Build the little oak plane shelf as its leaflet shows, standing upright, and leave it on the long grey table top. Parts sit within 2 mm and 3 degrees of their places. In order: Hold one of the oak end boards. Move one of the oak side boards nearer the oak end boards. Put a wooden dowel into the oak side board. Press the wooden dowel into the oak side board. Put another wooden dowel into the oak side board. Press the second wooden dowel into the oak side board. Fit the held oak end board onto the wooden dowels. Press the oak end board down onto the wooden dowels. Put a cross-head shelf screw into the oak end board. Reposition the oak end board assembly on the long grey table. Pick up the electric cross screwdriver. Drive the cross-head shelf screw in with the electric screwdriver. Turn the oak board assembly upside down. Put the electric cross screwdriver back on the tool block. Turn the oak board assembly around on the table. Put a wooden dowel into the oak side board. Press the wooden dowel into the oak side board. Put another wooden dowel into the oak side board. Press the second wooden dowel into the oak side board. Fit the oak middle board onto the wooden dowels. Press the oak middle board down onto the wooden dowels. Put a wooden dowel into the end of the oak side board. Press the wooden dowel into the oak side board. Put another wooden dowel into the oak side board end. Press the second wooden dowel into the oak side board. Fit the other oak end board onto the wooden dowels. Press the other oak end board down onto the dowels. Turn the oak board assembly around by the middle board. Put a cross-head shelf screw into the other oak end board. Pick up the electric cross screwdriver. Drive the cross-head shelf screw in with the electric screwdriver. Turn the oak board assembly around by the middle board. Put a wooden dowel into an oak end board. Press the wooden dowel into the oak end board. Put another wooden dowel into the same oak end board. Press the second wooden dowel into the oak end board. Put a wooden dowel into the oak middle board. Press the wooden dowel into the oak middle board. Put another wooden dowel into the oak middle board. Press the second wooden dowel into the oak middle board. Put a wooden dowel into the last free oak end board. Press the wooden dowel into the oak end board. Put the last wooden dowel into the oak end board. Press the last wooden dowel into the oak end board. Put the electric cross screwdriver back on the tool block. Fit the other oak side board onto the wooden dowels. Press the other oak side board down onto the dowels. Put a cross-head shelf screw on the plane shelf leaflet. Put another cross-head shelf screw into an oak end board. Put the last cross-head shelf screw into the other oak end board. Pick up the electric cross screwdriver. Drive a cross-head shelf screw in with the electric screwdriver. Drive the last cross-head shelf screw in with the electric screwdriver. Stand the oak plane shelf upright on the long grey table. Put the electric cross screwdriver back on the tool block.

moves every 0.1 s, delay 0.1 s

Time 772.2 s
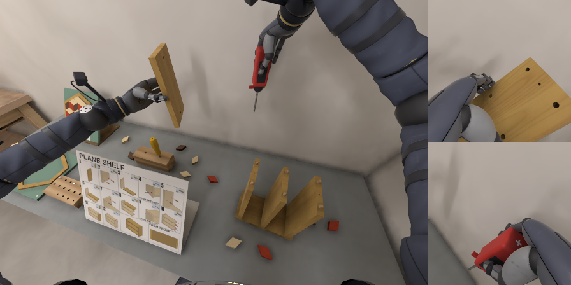C547 R537546369500600500493500600034t525529622i523579625m504578625r488565620l473573609e596538304 L464557360599490500500500400096t515512621i520382616m503381617r487382615l472389597e372573270 E500547

B500500580
B500500579
B500500577
B500500574
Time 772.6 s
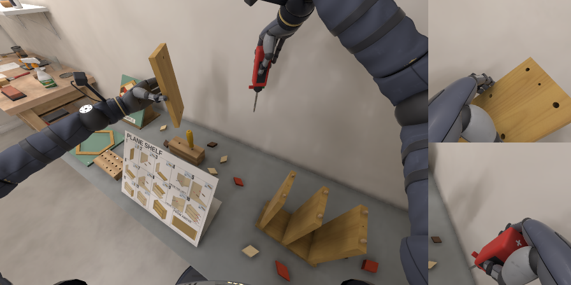C547 R537546369500600500493500600034t525529622i523579625m504578625r488565620l473573609e596538304 L464557360599490500500500400096t515512621i520382616m503381617r487382615l472389597e372573270 E500547

L501498498 B500500571
B500500566
B500500559
B500500552
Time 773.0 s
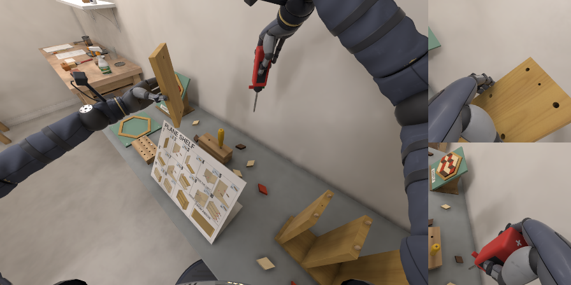C547 R537546369500600500493500600034t525529622i523579625m504578625r488565620l473573609e596538304 L464557360599490500500500400096t515512621i520382616m503381617r487382615l472389597e373573270 E500547

L502499499 B500500545
R502499499 B500500537
B500500529
Lt501474504i501514506r500504501 B500500520
